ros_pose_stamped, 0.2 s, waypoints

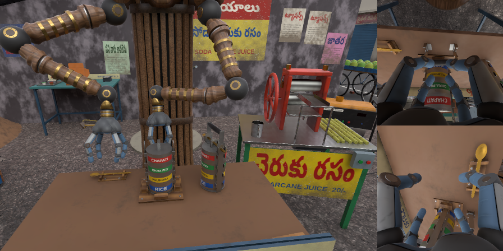R 439 -278 178, 35 -4 -93, -62 74 -26, 128, tips 0 -74 179, 74 -1 179, 0 74 179, -74 0 179. L 303 -41 150, 39 3 -92, -70 66 -28, 48, tips 0 34 178, 34 0 179, 0 -34 179, -33 0 178. Base. Camera 1343 -14 680, -92 11 -37, 11 99 0
right_pose: {position: {x: 0.4387, y: -0.2781, z: 0.1782}, orientation: {x: -0.350, y: 0.919, z: -0.082, w: 0.162}}
right_gripper: {position: 0.1278}
right_thumb: {thumb_x: 0.0000, thumb_y: -0.0738, thumb_z: 0.1785}
right_index: {index_x: 0.0737, index_y: -0.0005, index_z: 0.1787}
right_middle: {middle_x: 0.0004, middle_y: 0.0736, middle_z: 0.1786}
right_ring: {ring_x: -0.0741, ring_y: 0.0000, ring_z: 0.1786}
left_pose: {position: {x: 0.3029, y: -0.0414, z: 0.1499}, orientation: {x: -0.406, y: 0.892, z: -0.069, w: 0.188}}
left_gripper: {position: 0.0482}
left_thumb: {thumb_x: 0.0000, thumb_y: 0.0337, thumb_z: 0.1785}
left_index: {index_x: 0.0338, index_y: -0.0001, index_z: 0.1789}
left_middle: {middle_x: 0.0003, middle_y: -0.0341, middle_z: 0.1791}
left_ring: {ring_x: -0.0333, ring_y: -0.0001, ring_z: 0.1784}
base: {forward: 0.0000, left: 0.0000, turn_left: 0.000}

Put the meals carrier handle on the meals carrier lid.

right_pose: {position: {x: 0.4387, y: -0.2782, z: 0.1782}, orientation: {x: -0.350, y: 0.919, z: -0.081, w: 0.162}}
right_gripper: {position: 0.1285}
right_thumb: {thumb_x: 0.0000, thumb_y: -0.0748, thumb_z: 0.1785}
right_index: {index_x: 0.0741, index_y: -0.0005, index_z: 0.1787}
right_middle: {middle_x: 0.0003, middle_y: 0.0740, middle_z: 0.1786}
right_ring: {ring_x: -0.0747, ring_y: 0.0000, ring_z: 0.1786}
left_pose: {position: {x: 0.3094, y: -0.0391, z: 0.1379}, orientation: {x: -0.406, y: 0.892, z: -0.069, w: 0.188}}
left_gripper: {position: 0.0599}
left_thumb: {thumb_x: 0.0000, thumb_y: 0.0407, thumb_z: 0.1795}
left_index: {index_x: 0.0408, index_y: -0.0001, index_z: 0.1789}
left_middle: {middle_x: 0.0003, middle_y: -0.0411, middle_z: 0.1791}
left_ring: {ring_x: -0.0403, ring_y: -0.0001, ring_z: 0.1794}
base: {forward: 0.0000, left: 0.0001, turn_left: 0.000}
